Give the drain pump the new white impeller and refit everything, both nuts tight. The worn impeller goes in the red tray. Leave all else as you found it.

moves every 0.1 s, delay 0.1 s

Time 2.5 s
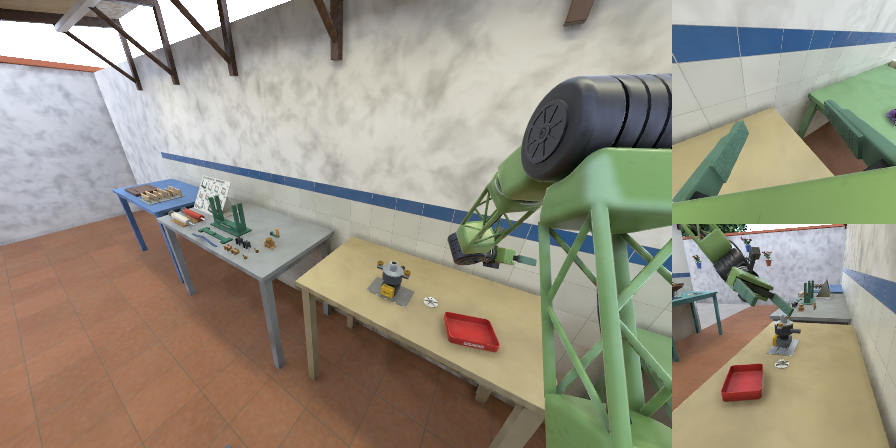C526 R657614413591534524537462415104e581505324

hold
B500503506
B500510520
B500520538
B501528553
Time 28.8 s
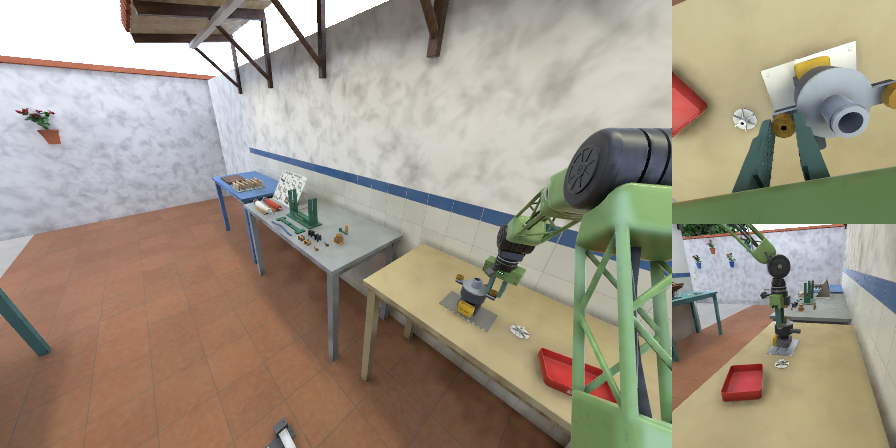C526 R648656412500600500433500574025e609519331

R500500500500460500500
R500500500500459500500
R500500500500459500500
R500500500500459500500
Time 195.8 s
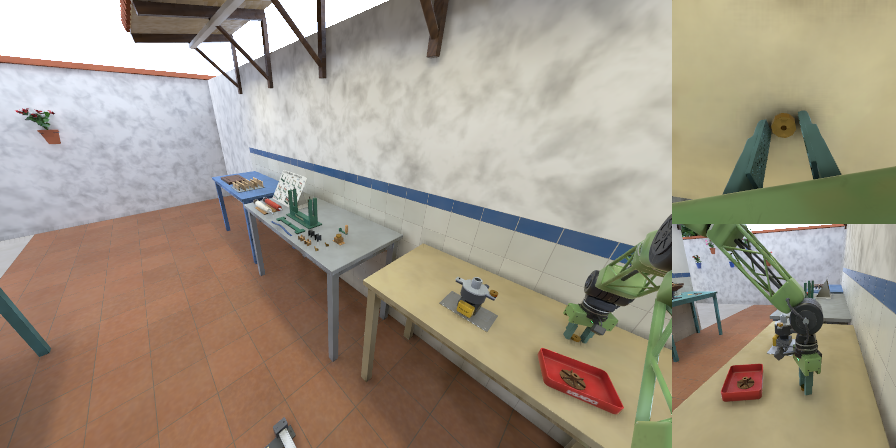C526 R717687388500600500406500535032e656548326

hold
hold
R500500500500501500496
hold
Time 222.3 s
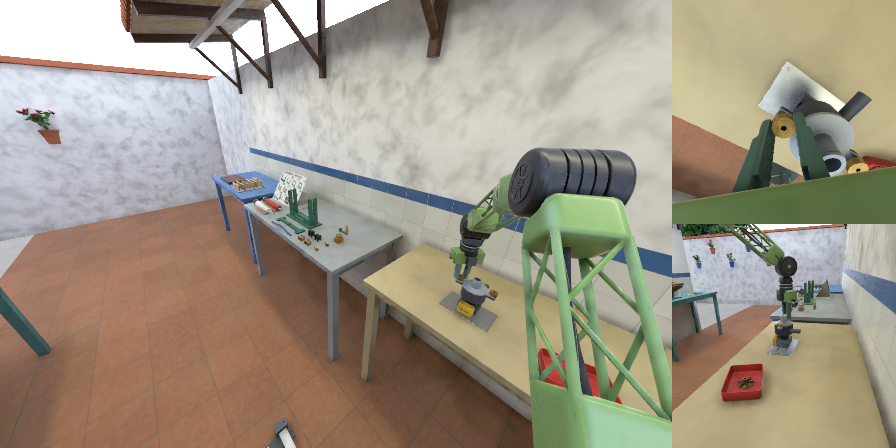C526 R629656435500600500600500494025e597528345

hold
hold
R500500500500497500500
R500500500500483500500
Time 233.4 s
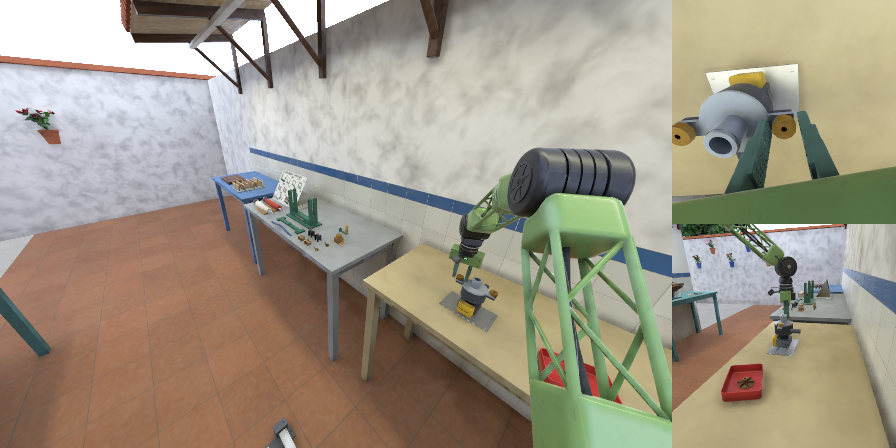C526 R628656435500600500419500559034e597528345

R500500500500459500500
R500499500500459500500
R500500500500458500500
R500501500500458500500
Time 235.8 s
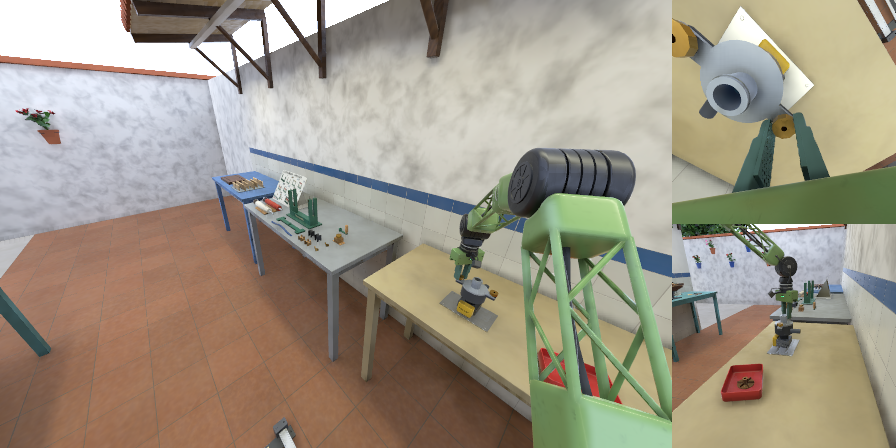C526 R629656435500600500400500494025e597528345

R499500500500541500500
R500500500500541500500
R500500500500541500500
R500500500500541499500
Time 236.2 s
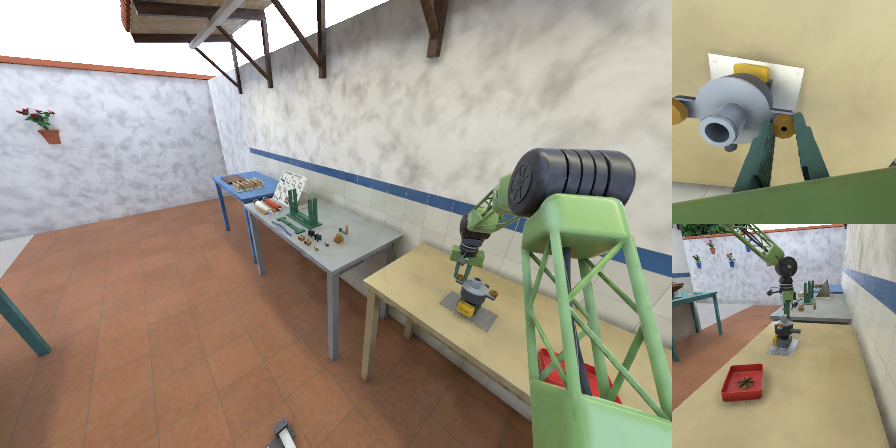C526 R629656435500600500415500552025e597528345

R500500500500541499500
R500500500500541500500
R500500500500541500500
R500500500500538499500
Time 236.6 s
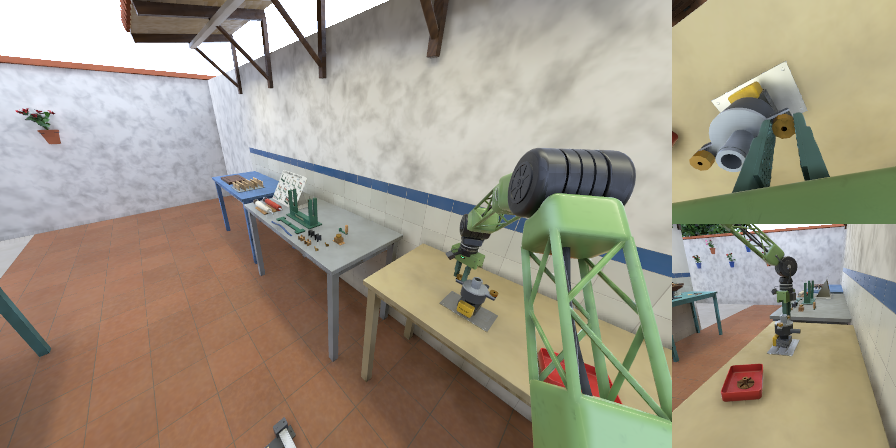C526 R628656435500600500460500592025e597528345

R500500500500528499500
R500500500500517500500
R500500500500508500500
hold
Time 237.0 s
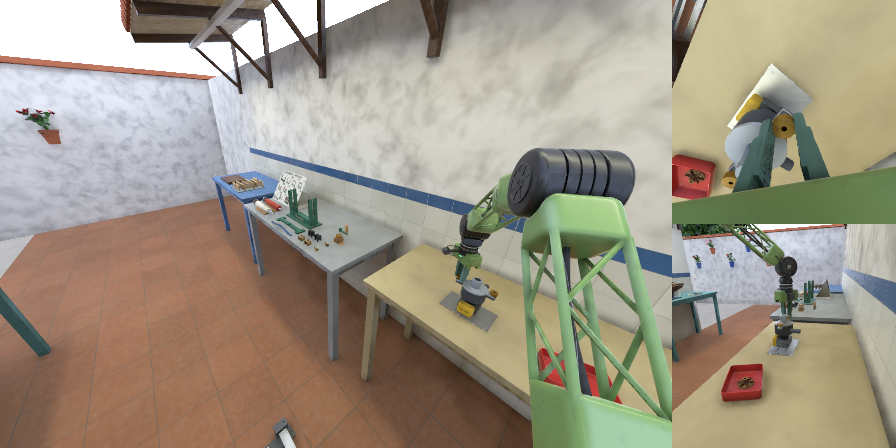C526 R628656435500600500495500600025e597528345

hold
R500500500500506500500
R500500500500513500500
R500500500500516500500
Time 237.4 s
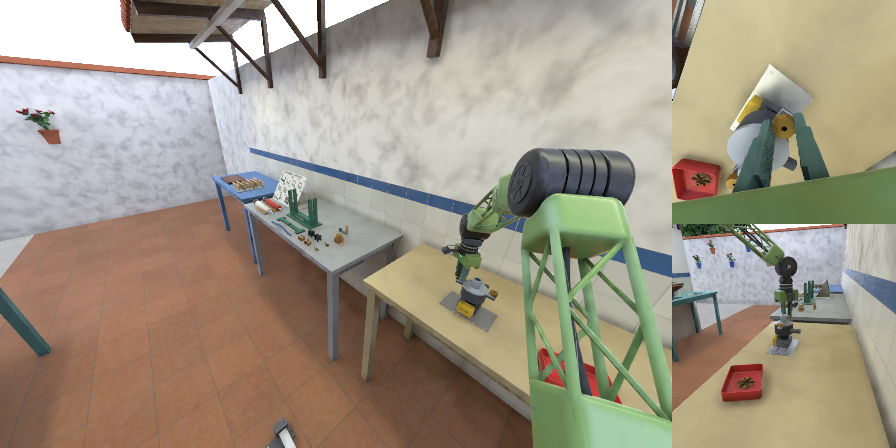C526 R628656435500600500502500600025e597528345

R500500500500516500500
R500500500500516500500
R500500500500516500500
R500500499500516500500
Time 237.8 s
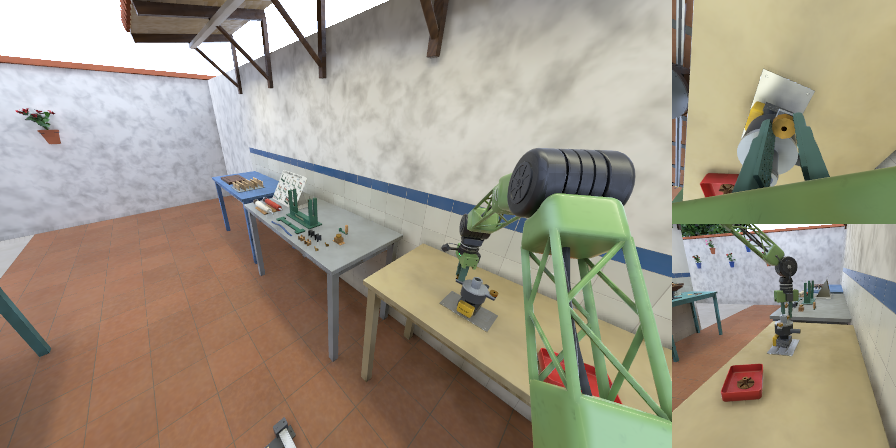C526 R628656435500600500525500597025e597528345

R500500499500516500500
R500500499500516500500
R500500500500516500500
R500500499500516500500
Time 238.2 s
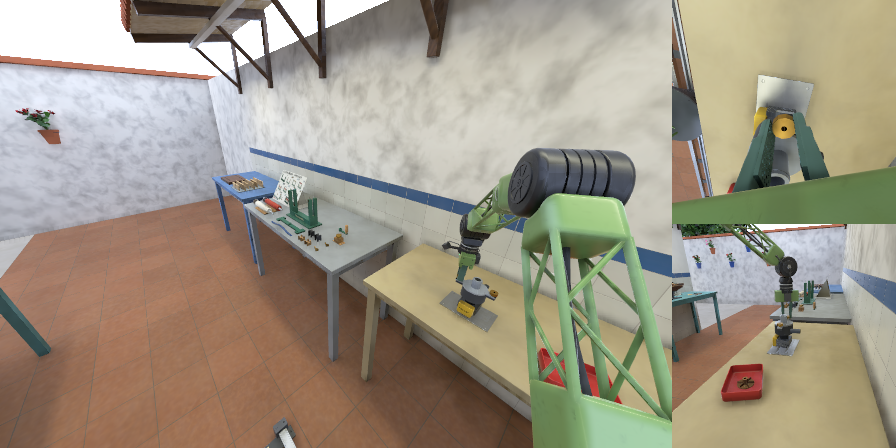C526 R628656435500600500547500588025e597528345

R500500499500516500500
R500500499500516499500
R500500499500517499500
R500500499500517500500
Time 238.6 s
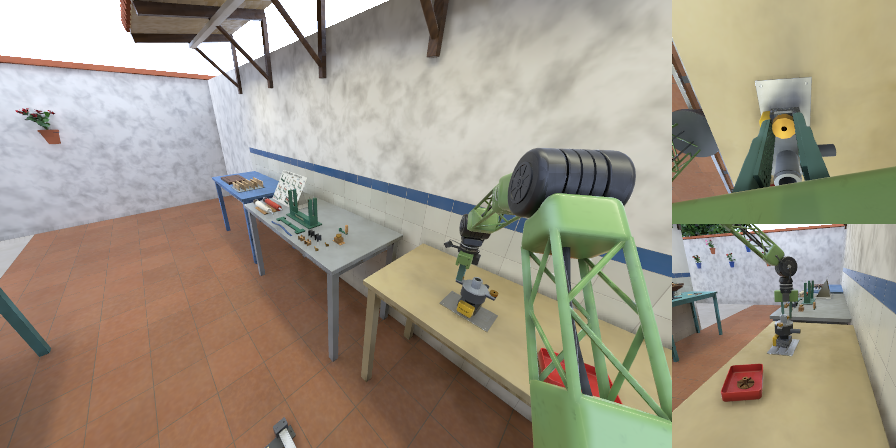C526 R628656435500600500566500575025e597528345

R500500499500516500500
R500500500500494500500
hold
hold
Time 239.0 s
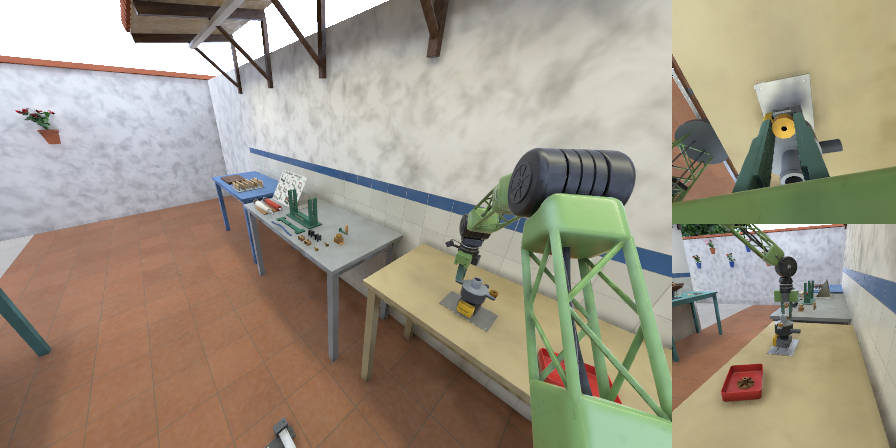C526 R628656435500600500570500571025e597528345

hold
hold
R500500500500507500500
R500500500500514500500
R500500500500518500500
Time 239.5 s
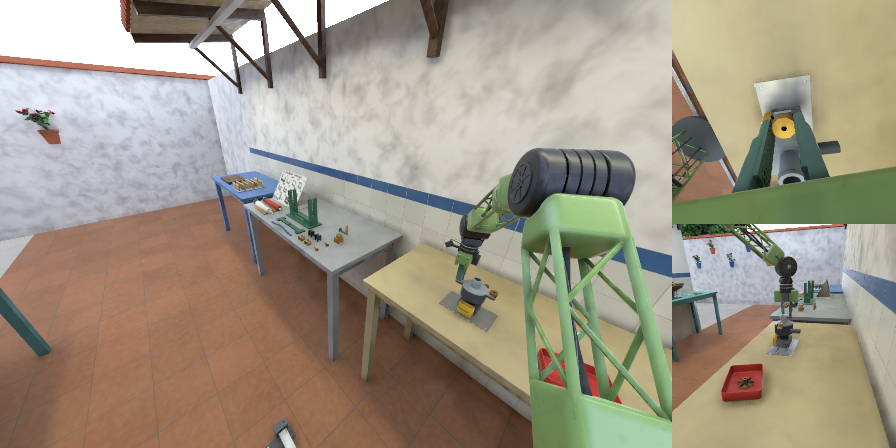C526 R628656435500600500571500570025e597528345

R500500500500518500500
R500500500500513500500
hold
hold
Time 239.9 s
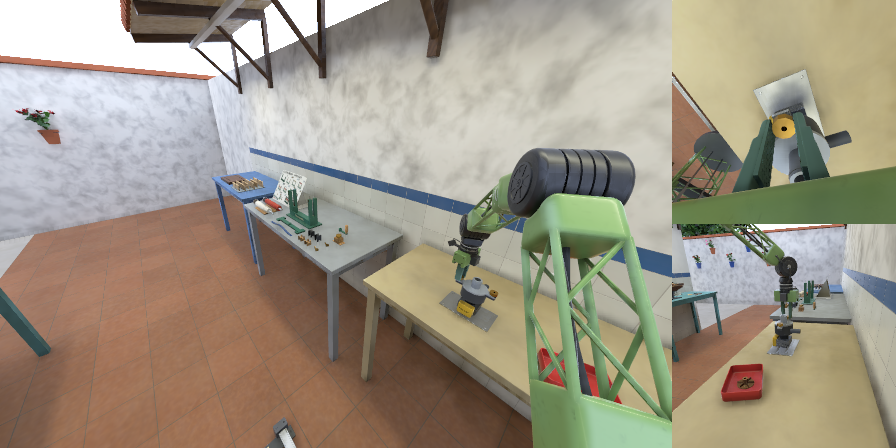C526 R628656435500600500584500554025e597528345

R500500500500502500513
hold
hold
hold
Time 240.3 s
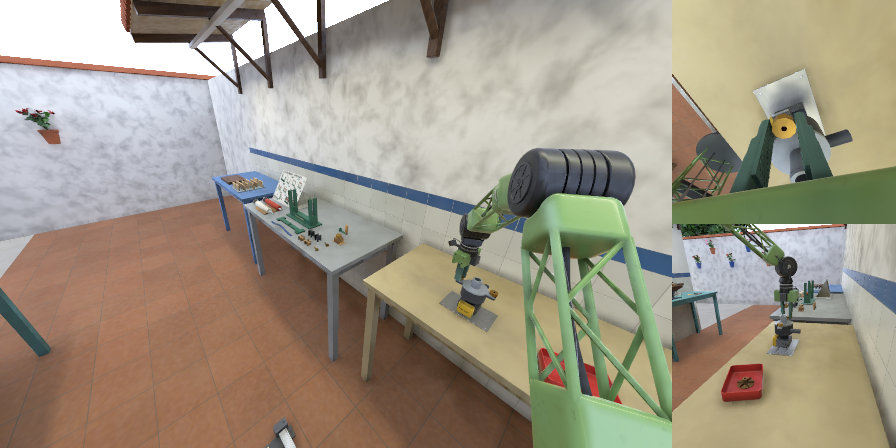C526 R628656435500600500585500552033e597528345

R500498500
R500491500
R500483499501499500540
R501475494504492498540
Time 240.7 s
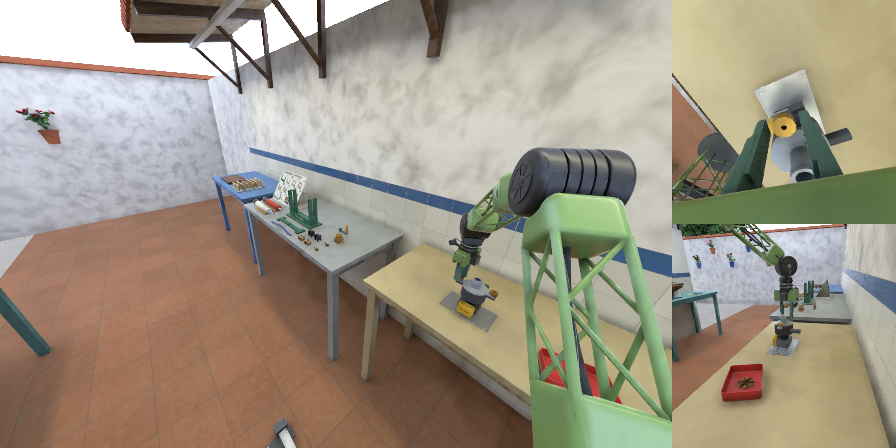C526 R628655435500600500586500552038e597527345

R503470488508484496540
R504465480511478494540
R506463475512474493538
R507462471512473491500
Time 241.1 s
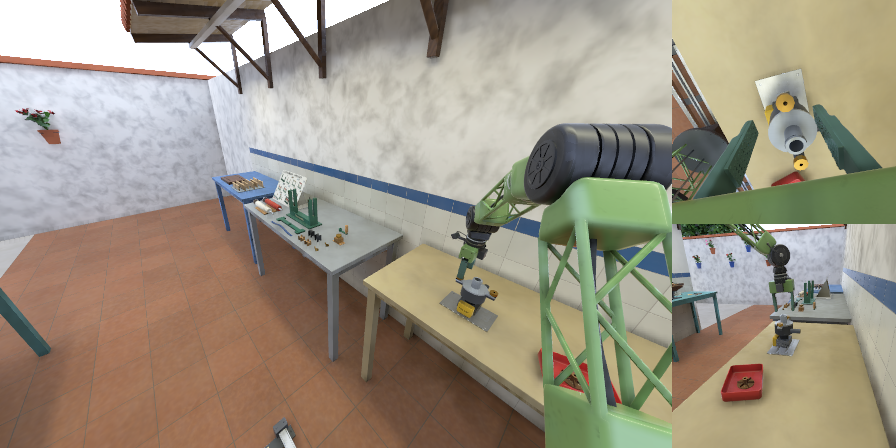C526 R629643431504599511573490568081e594516333

R507463470511474489500
R506465471510475487500
R505468472509477487500
R505475477507483490500
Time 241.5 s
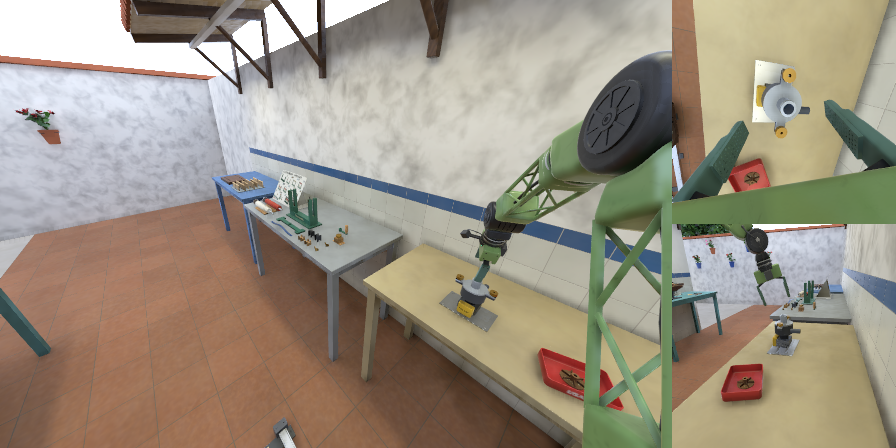C526 R632627419512595530539468586104e590499313

R503483485505489493500
R502492494502494496500
hold
R500500500
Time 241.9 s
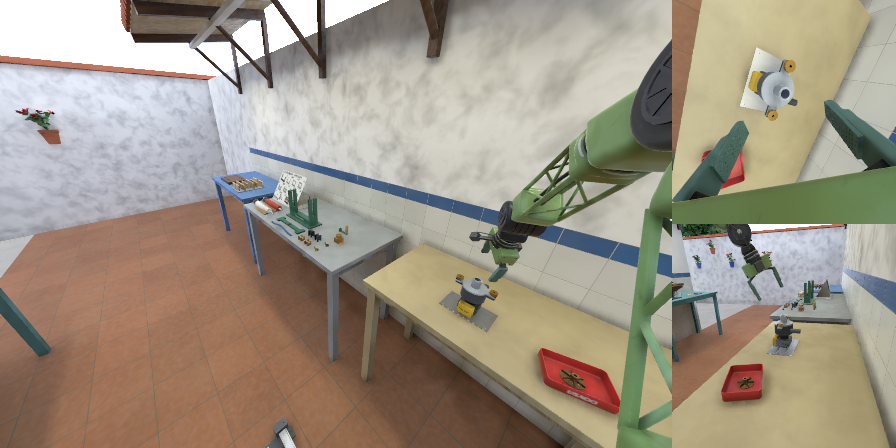C526 R634619411516590540518457589104e588492301

hold
hold
hold
hold
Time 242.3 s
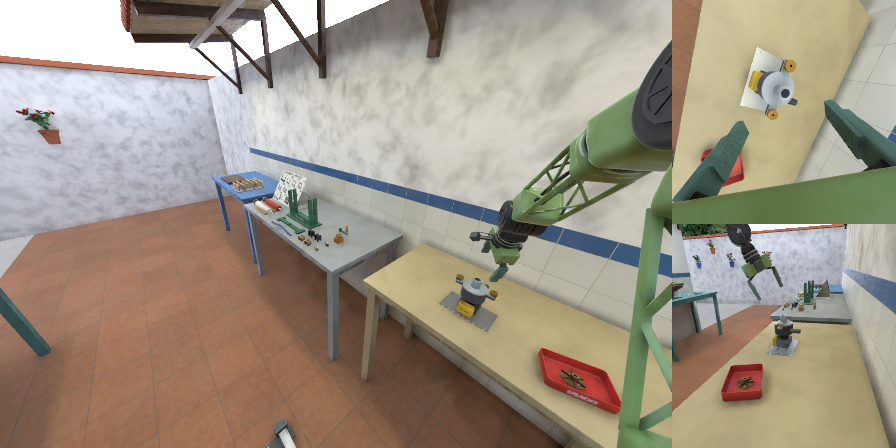C526 R633619411516590540518458589104e587492301

hold
hold
hold
hold
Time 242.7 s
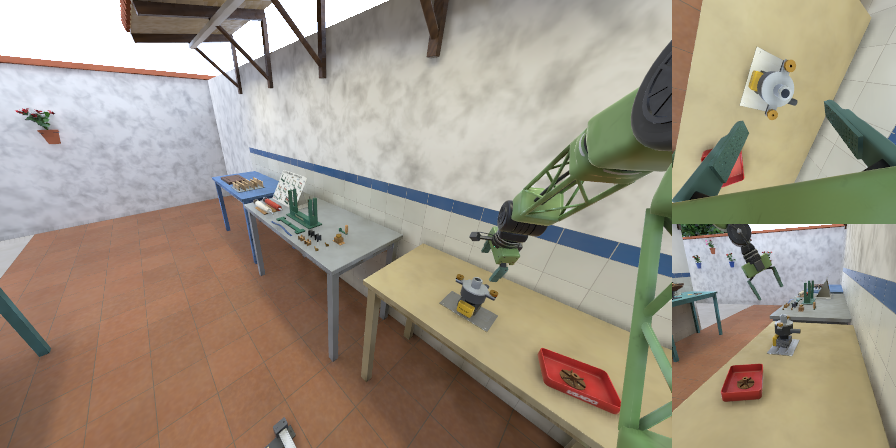C526 R633619411516590540518458589104e587492301

hold
hold
hold
hold
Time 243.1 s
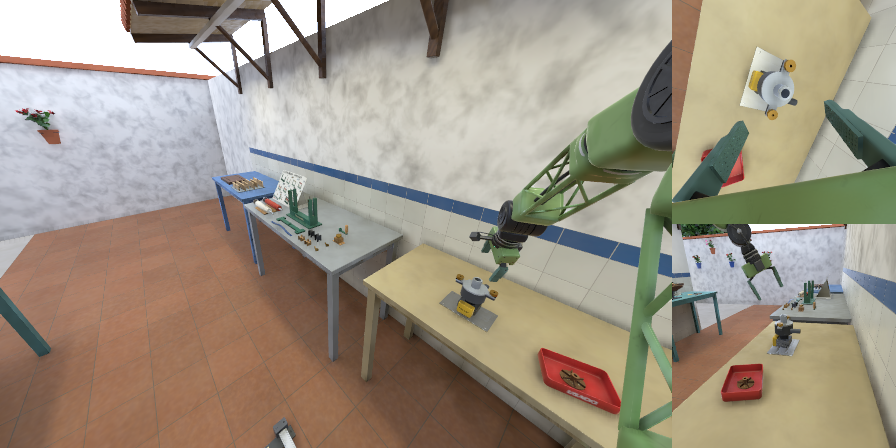C526 R633619411516590540518458589104e587492301

done
